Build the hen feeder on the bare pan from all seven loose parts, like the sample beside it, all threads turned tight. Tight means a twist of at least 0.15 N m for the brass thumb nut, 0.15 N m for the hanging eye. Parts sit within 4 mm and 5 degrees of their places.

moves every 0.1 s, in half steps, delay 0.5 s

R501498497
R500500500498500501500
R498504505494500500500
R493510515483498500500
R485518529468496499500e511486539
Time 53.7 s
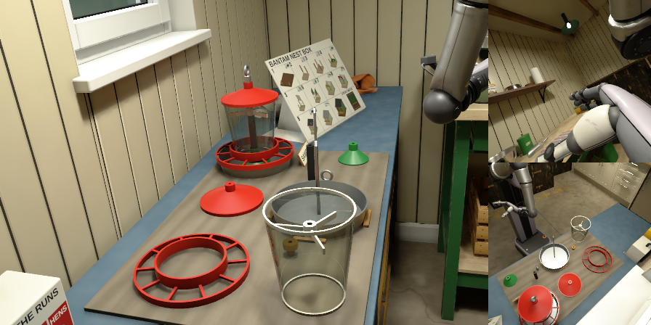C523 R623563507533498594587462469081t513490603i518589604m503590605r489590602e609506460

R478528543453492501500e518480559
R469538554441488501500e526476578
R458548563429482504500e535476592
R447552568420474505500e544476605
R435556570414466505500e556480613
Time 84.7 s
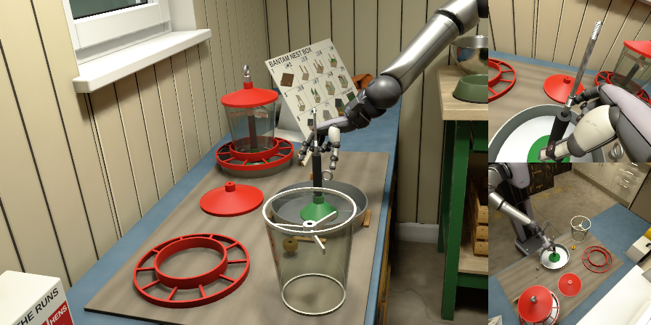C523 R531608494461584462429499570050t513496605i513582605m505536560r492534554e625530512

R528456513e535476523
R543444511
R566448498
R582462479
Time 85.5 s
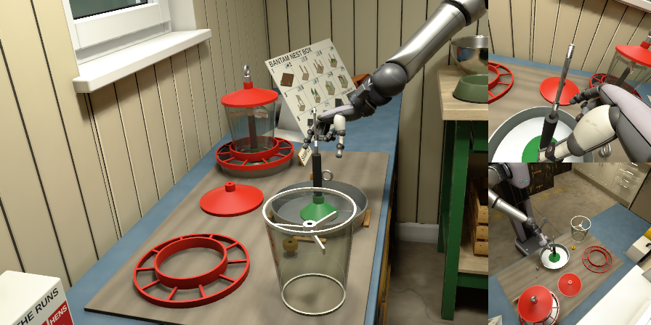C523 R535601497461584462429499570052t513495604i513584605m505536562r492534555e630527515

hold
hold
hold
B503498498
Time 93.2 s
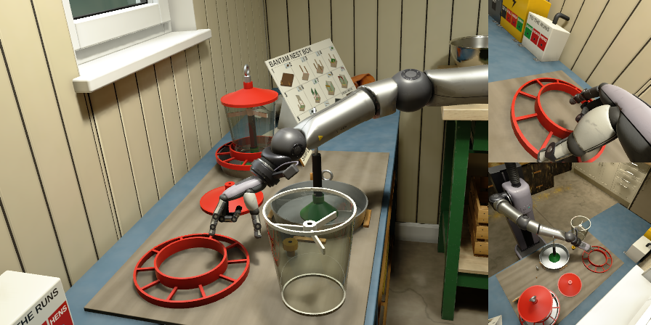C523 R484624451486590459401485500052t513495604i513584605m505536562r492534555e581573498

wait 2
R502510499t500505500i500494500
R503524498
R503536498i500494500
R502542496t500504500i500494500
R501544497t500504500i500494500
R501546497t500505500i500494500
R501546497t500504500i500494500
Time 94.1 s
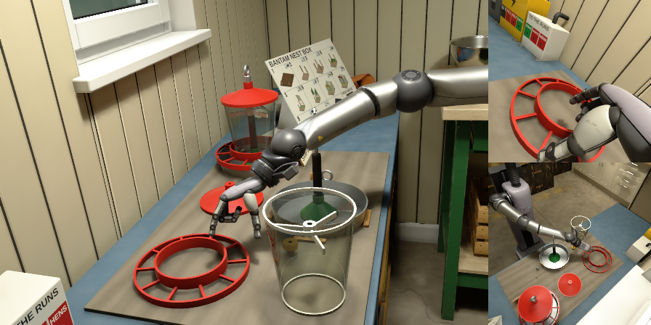C523 R484624451486590459401484500051t513496605i513582605m505536562r492534555e581574498

R501540497t500504500i500494500
R501528497t500504500i500494500
Ri500495500
R502504499t500504500i500495500
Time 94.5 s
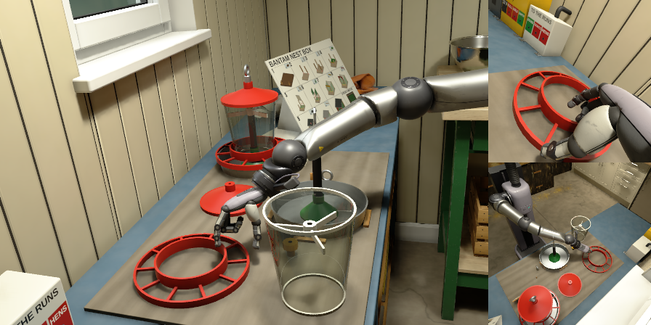C523 R484631451486590459401485500041t513502605i513574605m505536562r492534555e581578496

Rt500499500i500499500
Rt501510500i501490499m500500499r500500499
Rt501521497i502479495m500500497r500500497
R502486499t502530494i503472492
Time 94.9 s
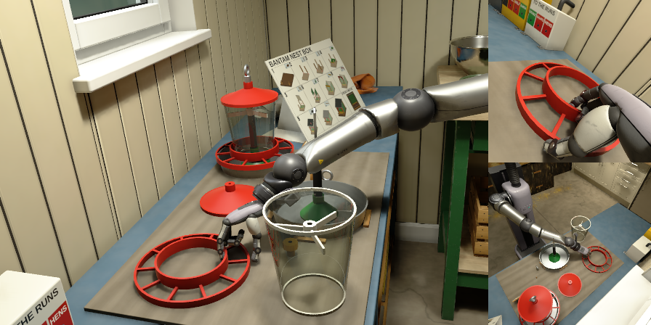C523 R484638451486590459401485500033t513506605i513567605m505536562r492534555e582583494

R502464499m500500497
R506432499t502530493i504471491m500500497r500500498
R514402497t501530493r500500498
R527380494m500500497r500500498
R533368493501502502500r500500498
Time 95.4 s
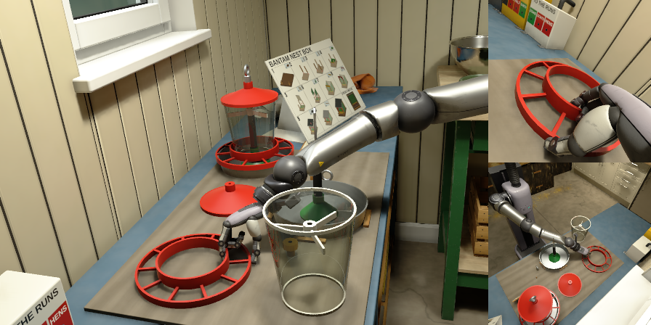C523 R484638451486590459401485500029t513509605i513564605m505536561r492534554e582584493

R537364493
R539362492m500500498r500501498e526392529
R547366494500502500500
R557368495
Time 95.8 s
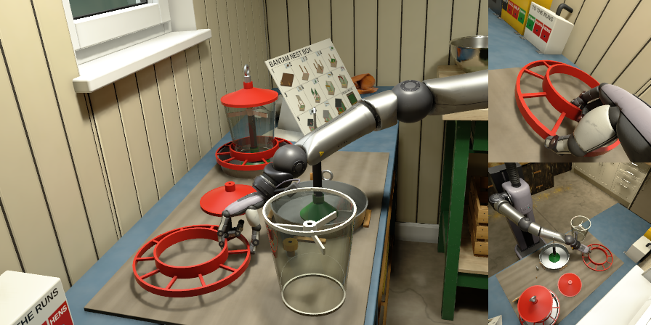C523 R485630451486590459401485500028t513510605i514564605m505536558r492534551e581577497

R572378498t504529493m500501498r500501499
R588386501500502500500
R603400503
R615412508
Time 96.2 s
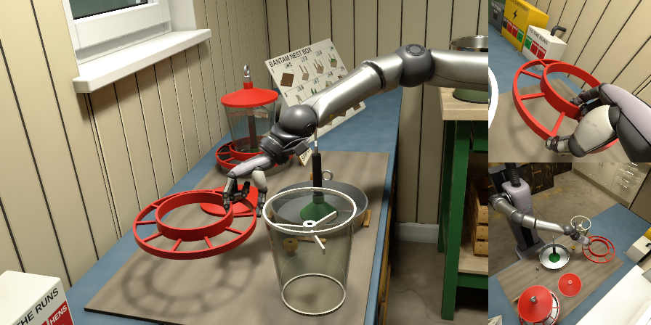C523 R490609450485590460401484501027t512510605i515564605m505536556r492534549e584559504

R621424514
R621428523500502500500
R619432536
R615434547
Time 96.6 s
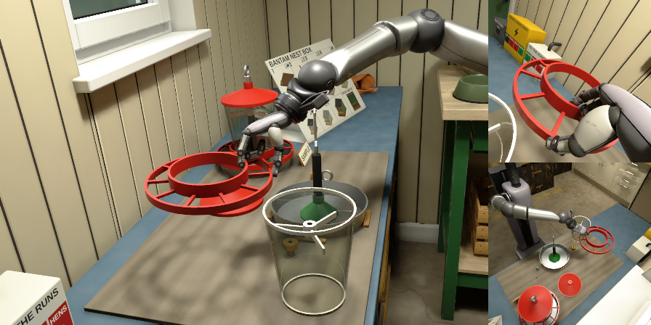C523 R500588450485590460401484502028t512510605i515564605m505537553r492536548e591543510

R608442565
R603454579502502499500
R591472595
R580490608t504530493r500501499
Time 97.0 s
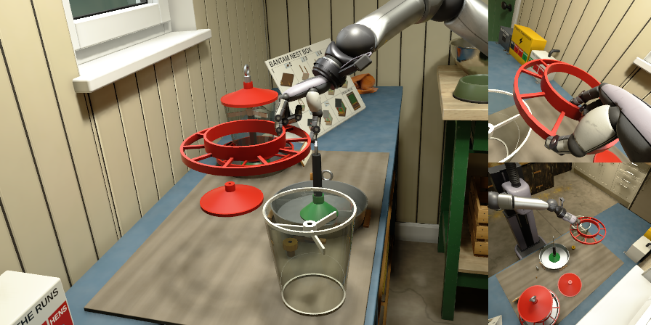C523 R518575452484590460401484503028t513510605i515564605m505537553r492536548e605529518

R567510618e596556583
R556526622500502500500
R545548610
R534572589
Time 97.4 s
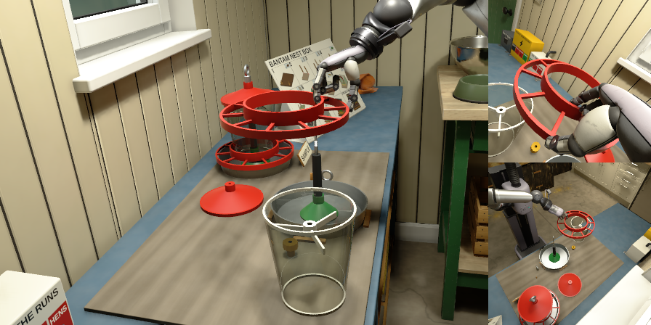C523 R536565461483590460401484504028t513510605i515564605m505537553r492536548e622525530

R522594559
R512608530
R503614510
R500616500
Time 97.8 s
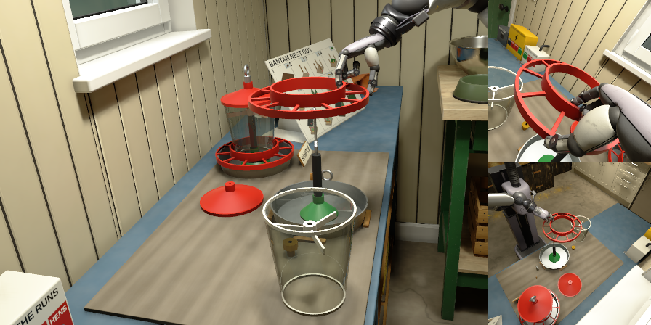C523 R548565480483590460401484505028t514510605i515564605m505537553r492537547e638533544

R499614498
R501614497
R501614497
R501616497
